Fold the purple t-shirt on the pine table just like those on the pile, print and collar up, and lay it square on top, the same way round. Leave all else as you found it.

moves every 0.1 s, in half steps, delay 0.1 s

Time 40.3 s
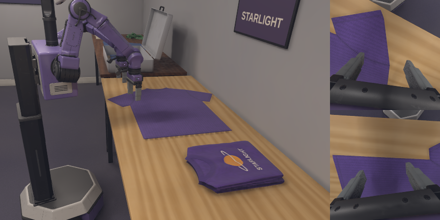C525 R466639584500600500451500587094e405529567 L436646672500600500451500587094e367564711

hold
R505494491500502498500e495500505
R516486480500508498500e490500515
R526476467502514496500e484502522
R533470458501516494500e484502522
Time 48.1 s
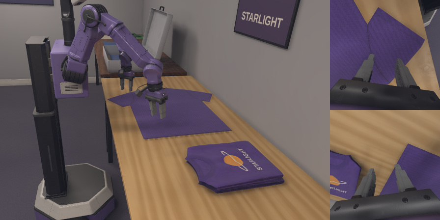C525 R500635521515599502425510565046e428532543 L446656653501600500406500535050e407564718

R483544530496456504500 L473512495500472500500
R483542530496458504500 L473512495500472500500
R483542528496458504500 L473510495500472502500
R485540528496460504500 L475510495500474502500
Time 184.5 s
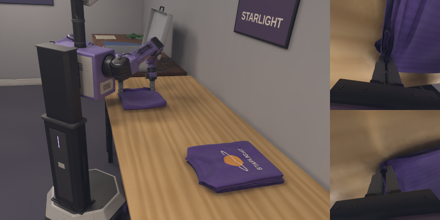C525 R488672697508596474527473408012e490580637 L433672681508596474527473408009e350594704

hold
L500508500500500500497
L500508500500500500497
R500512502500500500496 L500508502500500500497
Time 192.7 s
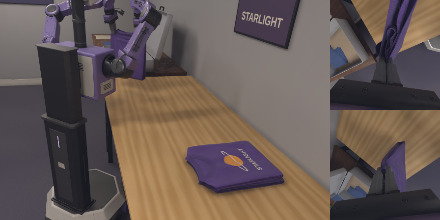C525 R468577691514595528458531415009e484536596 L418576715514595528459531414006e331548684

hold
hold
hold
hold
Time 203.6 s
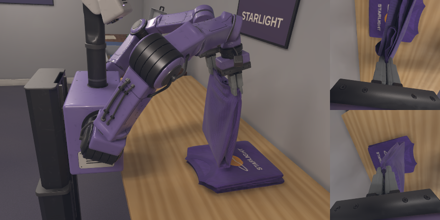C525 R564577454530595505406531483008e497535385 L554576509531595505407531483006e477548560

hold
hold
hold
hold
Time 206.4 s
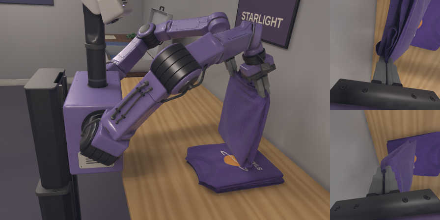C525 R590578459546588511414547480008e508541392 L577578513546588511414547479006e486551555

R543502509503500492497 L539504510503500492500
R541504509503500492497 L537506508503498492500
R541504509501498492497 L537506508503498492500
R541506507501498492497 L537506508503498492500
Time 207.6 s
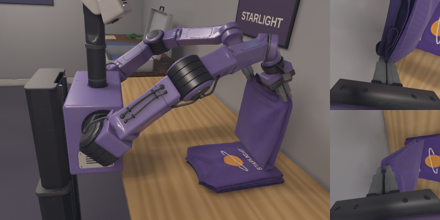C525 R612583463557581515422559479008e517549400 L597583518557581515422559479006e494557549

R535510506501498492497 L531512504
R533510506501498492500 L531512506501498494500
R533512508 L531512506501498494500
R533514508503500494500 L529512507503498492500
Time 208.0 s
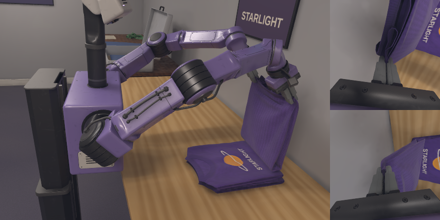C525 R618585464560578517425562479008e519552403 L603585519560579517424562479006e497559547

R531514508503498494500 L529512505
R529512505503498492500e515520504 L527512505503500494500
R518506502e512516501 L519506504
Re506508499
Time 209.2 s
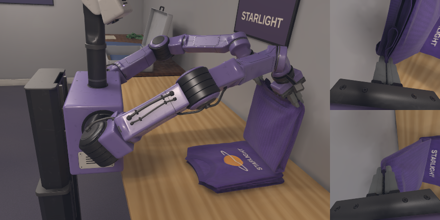C525 R624588466563575518428566479008e523557405 L609587520563575518428566479006e499562545

hold
R500498500
R500496500
L498498500
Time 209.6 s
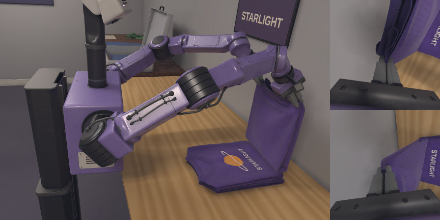C525 R624588466563575518428566479008e523557405 L609587520563575518428566479006e499562545

hold
hold
hold
hold
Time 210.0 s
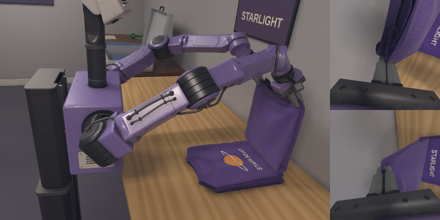C525 R624587466563575518428566479008e523557406 L608587520563575518428566479006e499562545

hold
hold
hold
hold
hold
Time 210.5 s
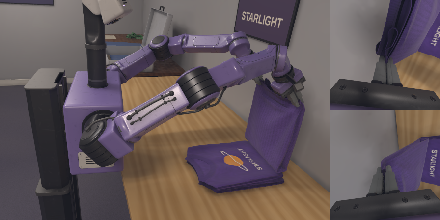C525 R624587466563575518428566479008e523557406 L608587520563575518428566479006e499562545

hold
R506506501 L506506503
R512514503502500498500 L513512505
R517522504 L517520504
R517526504 L517524504502500498500
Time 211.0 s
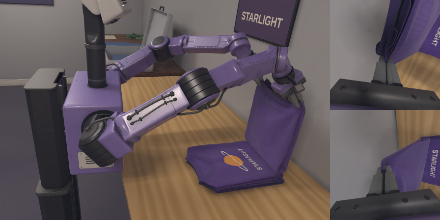C525 R625588466563575518428566479008e523557406 L609588520563575518428566479006e500563545

R510524503 L512526503
R506524501 L506526501
R502526500502500498500 L502524502500500498500
R502528500 L500526500
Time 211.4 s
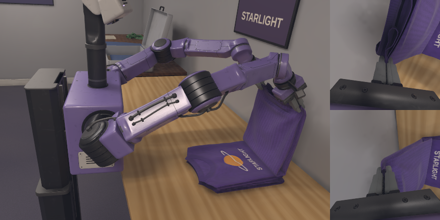C525 R627593467563575519428566479008e525560407 L612593521564575519428566479006e501565545

R498530498 L498530500500502498500
R496530498500502498500 L494534499
R490532497 L490534499502500498500
R483534496500500498500 L483534496
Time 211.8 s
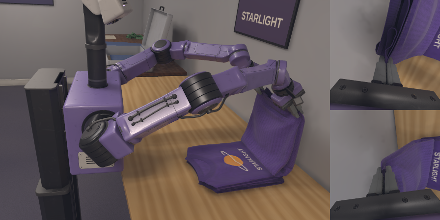C525 R627598466564574519428567480008e525560405 L612598521564574518428567479006e501566547

R477538493 L477536493
R473540491502500498500 L473538491500500498500
R471540491e491484473 L471540491
R469540492 L469542494
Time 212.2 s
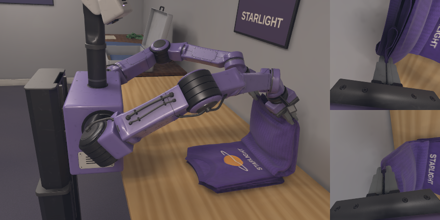C525 R624605466565574519429568480008e524557402 L608605519565574519429568480006e500567551

R469540492500500498500 L469542492
R469542490 L469542492
R467542490 L467542490502500498500
R465544490 L465542490
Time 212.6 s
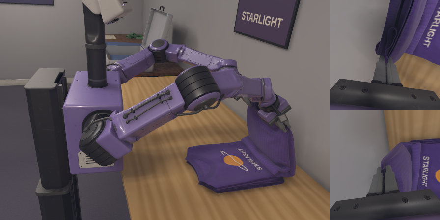C525 R618613464566573519430568480008e522554398 L602613518565573519429568480006e498568555

R460544489 L460544489
R458546487500500498500 L458544489
R456544487e483480494 L454546487
R452546487e481482496 L452546487
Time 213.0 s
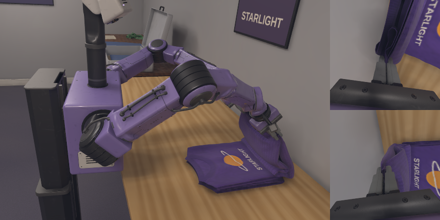C525 R611621462566573519430569480008e519551397 L595621516566573519430569480006e496569559

R450546486e482480500 L452546485
R450546486e479478509 L452546485500500498500
R450546486e479478512 L450544486
R452544485502500500500e481482512 L450544486
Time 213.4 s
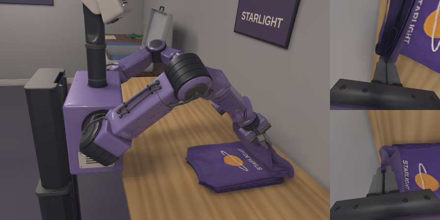C525 R603629459566572519431569480008e515547397 L587629513566572519431569480006e495569562

R452542485 L450542486
R454540487502500498500 L454540485
R454540487 L454540487502500500500
R456538487 L456538487
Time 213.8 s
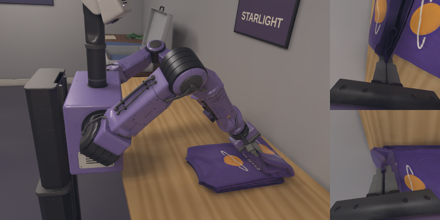C525 R595636457567572520431569480008e513545399 L579636511567572519431569480006e494571564

R458536487 L456538489502500498500e501512506
R458536487 L458536487
R458534489500500498500 L458536489
R458534489 L458534489
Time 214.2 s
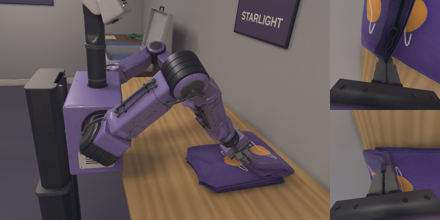C525 R587644455567571520431570480008e513546396 L571643509567571520431570480006e494572565

R458534489 L458532489500500498500
R458532489502500498500 L458532487
R458532489 L458532487
R458532489 L458532489502500498500
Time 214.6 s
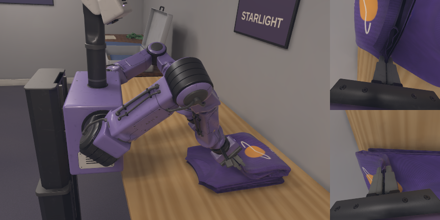C525 R579649453568571520432571481008e515548392 L563649507568571519432571480006e494573565

R460530489500500498500 L460530489
R460528489 L460528489
R460528489500500498500 L460528489
R462526488502500498500 L462524488500500498500
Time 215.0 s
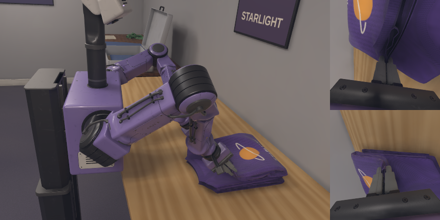C525 R573654451568570520433571480008e518552389 L557654505568570520433571481006e496574563

R475518491 L475518493
L488508497
hold
hold
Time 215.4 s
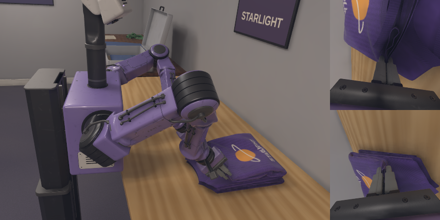C525 R568658449569569521433572481008e519554387 L552658503569570520433572481006e497575562

hold
hold
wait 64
R496502498500500496500 L496502498502500496500
R492504497499500492500 L492502497503498492500
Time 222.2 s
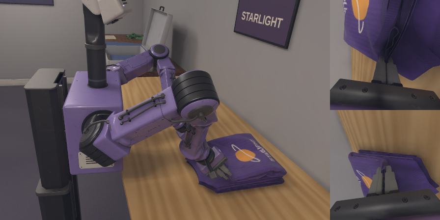C525 R568658450569569521433572481008e519554387 L552657504569570520433572481006e497575562

R487504495501502490500 L489504495505498489500
R487504495503502492500 L487504495503498490500
R487504495503500492500 L487504495503500492500
R488504497503500492500 L487504495503500492500
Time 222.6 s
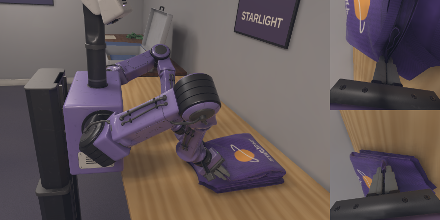C525 R567658449572566520437575482008e520556386 L551658503572566522437575481006e499575559

R488504497501500490500 L490504497503500492500
R488504497503500490500 L490506497503500492500
R487504495503500492500 L488506497503500492500
R487504495503500492500 L487504495503500492500
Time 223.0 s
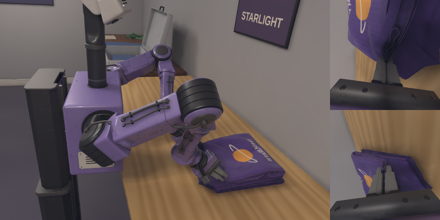C525 R565659449576562521441579482008e522558386 L549659502575562522441579483006e500574557

hold
R496502498
L500500500500500498500
hold
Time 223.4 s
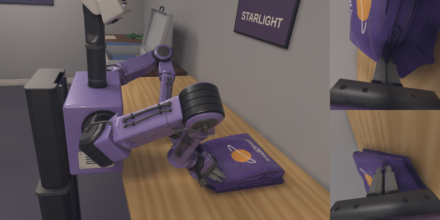C525 R563660448578559522444581483008e523560385 L547660502578559523444581484006e502574554

hold
hold
R500498498500500500526 L498498500500500500526
R500496498 L498498500500502502500
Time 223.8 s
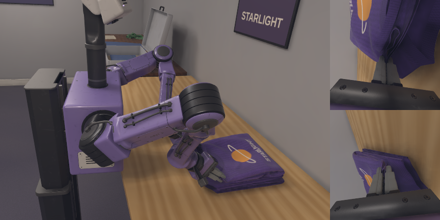C525 R563660448578559522444581483008e523560385 L547660502578558523444581483006e502574554

R498494498500500502500 L496498500
L498498500
R498496500 L498496500498500502500
R498496500498500502500 L496496500
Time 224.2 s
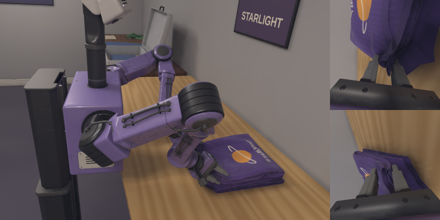C525 R563659448577559522443580484034e523559385 L547659502578559522443581484032e501574555

R494496499498500504500 L494496499498500504500
R488496497499500506500 L488496497499500506500
R481498494497500510500 L481496494497500510500
R475498493495500513500 L475496491495500513500
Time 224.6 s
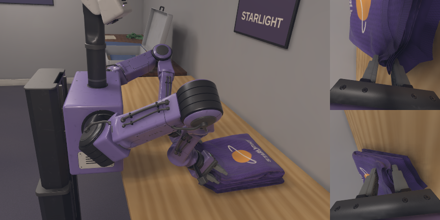C525 R562659448576561522441579483034e522558384 L546659502576561522441579483032e500574556

R469498492496500517500 L469498490496500517500
R465498490494500517500 L467498490494500519500
R464496488494500519500 L465498490494500519500
R469498490494500517500 L467498492494500517500
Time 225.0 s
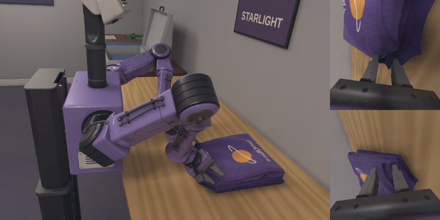C525 R557658446570568520434573481034e518554384 L541658500570568520434573481032e499573558

R477498495497500512500 L477498493497500512500
L490500497
hold
hold
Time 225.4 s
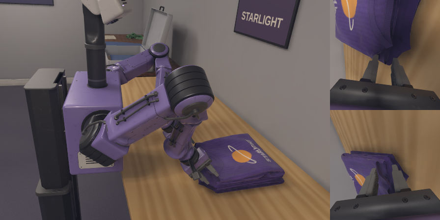C525 R552658445565574519429567479034e515551383 L537658499564574518429567480032e498573560

hold
hold
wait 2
L500502500
hold
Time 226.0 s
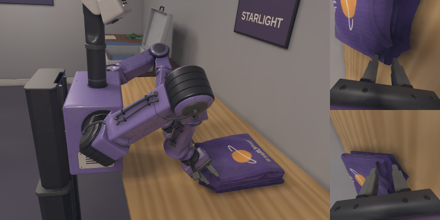C525 R552658445565574519429567479034e515551383 L537658499564574519428567480032e498573560

hold
hold
R485500496495500509500 L488498497495500507500
R471500491492500515500 L475498493491500513500
R458498489490500521500 L465498492490500519500
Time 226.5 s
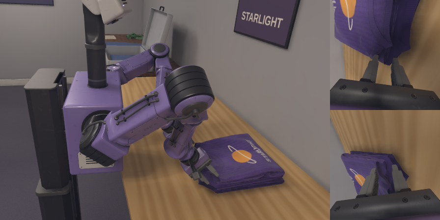C525 R552658445564575518428566479034e515550383 L536658499564575518428566479032e497573560

R456496489492500521500 L465498490492500521500
R462496488494500521500 L467496490494500521500
R469498490494500521500 L471494489494500521500
R475498491494500521500 L471494491494500521500
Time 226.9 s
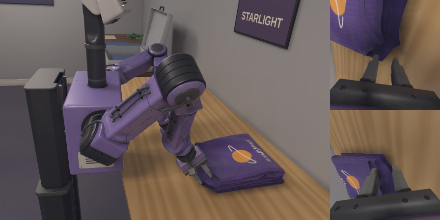C525 R545657443554583514421556476034e510545385 L530658497554583514421556476032e495574564

R479496494494500519500 L475494493494500519500
R488496497 L483496496495500513500
R494498499499500506500 L492498497
hold
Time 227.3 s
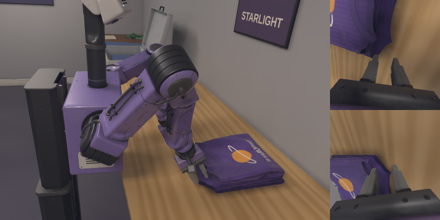C525 R541657442545589512415546474034e505541386 L526657496545589511415546474032e494575566

hold
hold
R498492496497502506540 L492494499501504508540
R497482490495502513540 L485484496502508514540e495500507
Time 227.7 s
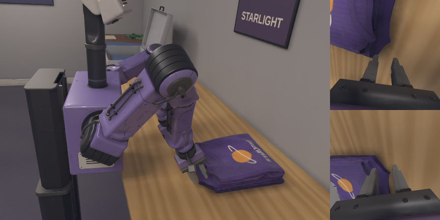C525 R541657441544589512415545474034e505541386 L526657496544589511415545474032e494575567

R498466484494502519540 L481470492502514520540
R497454478496502519521 L479460490503518522522
R499444474496502519500 L481452488505524522500
R499440472496500519500 L484446486504526520500
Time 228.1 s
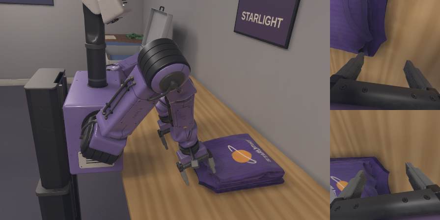C525 R541652439536593509411537474094e500538383 L523653495536593509409537481094e492574568

R501438472496500519500 L488448487506528517500
R503440473496500517500 L493452491506528515500
R505442477496500515500e485524443 L497456492506528513500
R510444481496500515500e496530448 L501460492503526510500
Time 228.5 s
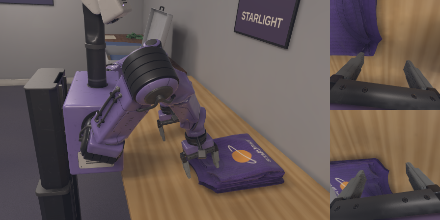C525 R541641434526596507407526474094e494540370 L520643492526596508404527498094e490570568

R514446484497500512500e506536451 L501462492503526510500
R522448485497502512500e512534462 L503464492505526507500
R531448488497502512500e517532472 L503464492505528507500
R537446490499502512500e520528484 L503466490505528507500
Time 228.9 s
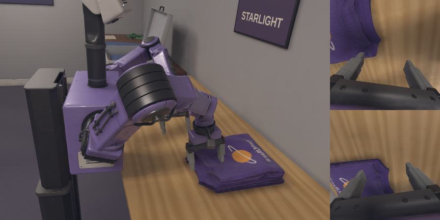C525 R543631431518598505405519474094e494545361 L520636491522597506403521514094e488567568

R543444493499500512500e522518495 L503466490505528507500
R547444492501500510500 L503466490505528507500
R554446496501500510500 L503468490505530507500
R560446497501500510500 L503468488503530508500
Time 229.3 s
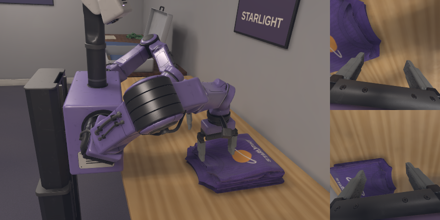C525 R550622429510599505404511474094e497549359 L521630489518598506406516532094e488564566

R564444501501500510500 L505470487503532506500
R571444502503500510500 L505470487503532506500
R575442503503502508500 L505472487505532505500
R579442505505502507500 L504470485504532504500
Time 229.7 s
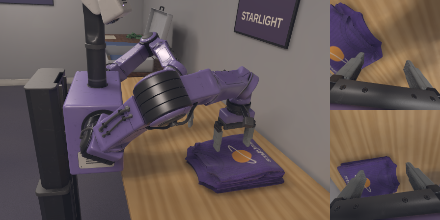C525 R561612429504600506404505474094e502548365 L521625487515599504414511549094e488561564

R583442504505500507500 L502472486504532504500
R587442506505500507500 L504472485504534504500
R592442509505500505500 L504476485504534504500
R590444512504502504500 L504478485504534502500
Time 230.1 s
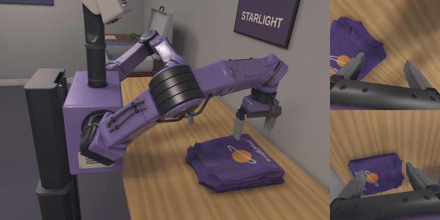C525 R576601430498600509403501474094e509548375 L522620484514599504425508566094e488559562

R563462509 L503484490502524502500
R531480504502500500500
R508496501502500498500
R500498498
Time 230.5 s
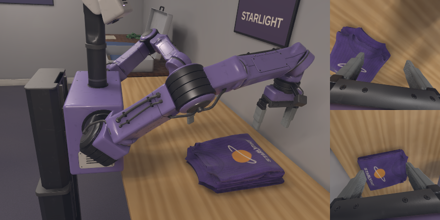C525 R588594431496599511403499475094e516550386 L523617483513599504437505577094e488557559

hold
R498502500500502500492 L502502502500500500492
R493518507498514500500 L509510507500504500500
R485536512498528502492 L516518514500508500500
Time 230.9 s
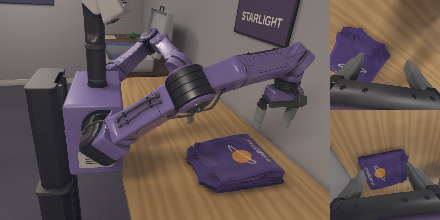C525 R588594431497599512403500475085e516550386 L523617482513599504437505577094e488557560

R480548516496540502500 L522524518500512502492
R478550519496542502492 L524526519500514502500
R478550519496542502500 L526526519500514502492
R478550519496540504492 L524526519500514502500
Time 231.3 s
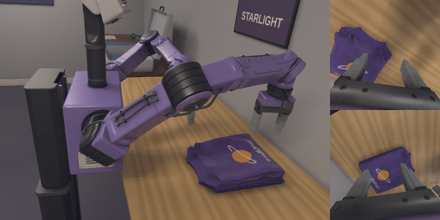C525 R585601434498599510400498495069e514548385 L526620485512599503442505581078e489559561

R480550516496540504500 L524526519502514502492
R480548518496540502492 L524526517502514502500
R480548518496540502500 L524528515502512504492
R480548518496538502497 L524528515500512504500
